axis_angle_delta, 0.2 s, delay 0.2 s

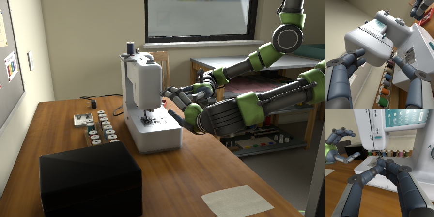R 498 -200 138, 89 46 -7, 46 -89 0, 0, tips 0 0 142, 12 2 145, -12 2 145. L 569 -45 171, 51 -85 16, -27 -33 -90, 65, tips 0 42 145, 12 -41 147, -12 -40 147. Base. Camera 721 726 433, -16 -93 -34, -99 17 0

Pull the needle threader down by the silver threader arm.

right position: 0.0 0.0 0.0; gripper: 0.1; thumb: 0.0 1.8 -1.2; index: 0.0 -1.6 -0.9; middle: 0.0 -1.6 -0.8
left position: 2.8 2.5 -2.0; rotation: -0.50 0.81 0.32 42.5; gripper: 6.6; thumb: 0.0 0.0 0.0; index: 0.0 0.0 0.0; middle: 0.0 -0.1 0.0
base: 0.0 0.0 0.0
